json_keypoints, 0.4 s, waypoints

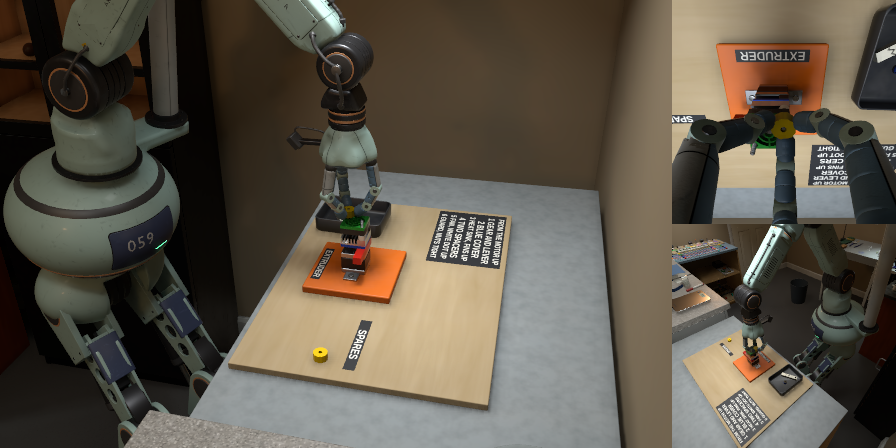R 439 147 134, 1 0 -100, 12 99 0, 16, tips 0 -17 146, 14 9 146, -11 8 146. Base. Camera 1110 -698 717, -56 67 -49, 78 63 -3
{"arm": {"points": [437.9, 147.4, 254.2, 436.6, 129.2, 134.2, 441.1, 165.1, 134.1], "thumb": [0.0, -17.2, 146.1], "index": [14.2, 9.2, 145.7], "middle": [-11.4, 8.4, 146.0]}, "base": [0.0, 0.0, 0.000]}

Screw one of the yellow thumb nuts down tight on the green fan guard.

{"arm": {"points": [437.5, 145.2, 254.9, 429.2, 139.8, 134.8, 447.9, 150.7, 135.0], "thumb": [0.0, -7.1, 141.7], "index": [3.0, 1.5, 139.3], "middle": [-0.1, -0.5, 138.5]}, "base": [-0.1, 0.0, 0.000]}
